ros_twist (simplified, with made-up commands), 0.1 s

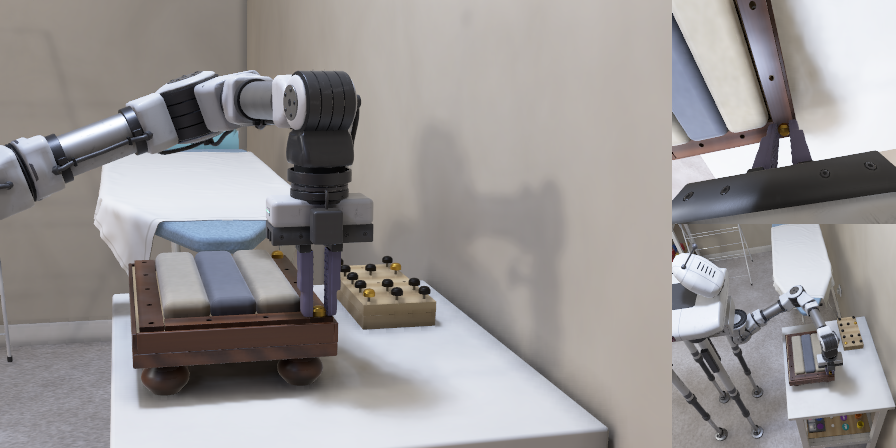R 674 -266 96, 1 -1 -100, 100 0 1, 16. Base. Camera 463 -1185 384, 24 95 -20, 97 -24 2

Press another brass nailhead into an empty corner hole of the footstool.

twist: {linear: {x: -0.001, y: -0.001, z: 0.020}, angular: {x: 0.00, y: 0.00, z: 0.00}}
gripper: {position: 0.000}
cmd_vel: {linear: {x: 0.000, y: 0.000}, angular: {z: 0.00}}
